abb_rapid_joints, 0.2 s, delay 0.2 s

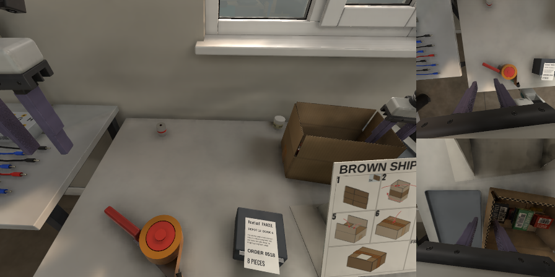R joints 91 49 -102 38 100 -74 -1, 598 -553 138, 17 -3 -99, 19 98 0, 45. L joints 109 59 -80 110 109 -111 -124, 389 279 336, 0 0 -100, 2 -100 0, 49. Torso joints 378. Base. Head 0 43. Camera 153 0 572, 73 0 -68, 0 -100 0
T_ROB_R: MoveAbsJ [91.4,49.5,-102.4,38.0,100.0,-73.9,-1.4], vmax, fine, tool0;
T_ROB_R: g_MoveTo 45.5;
T_ROB_L: MoveAbsJ [108.8,59.3,-79.8,110.2,109.1,-110.8,-123.6], vmax, fine, tool0;
T_ROB_L: g_MoveTo 48.8;
Set_torso [377.5];
Set_base [0.0,0.0,0.0];
Set_head [0.0,42.9];

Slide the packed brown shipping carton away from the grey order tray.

T_ROB_R: MoveAbsJ [87.2,48.9,-101.2,37.0,100.1,-70.5,-1.9], vmax, fine, tool0;
Set_base [-0.1,0.0,0.0];
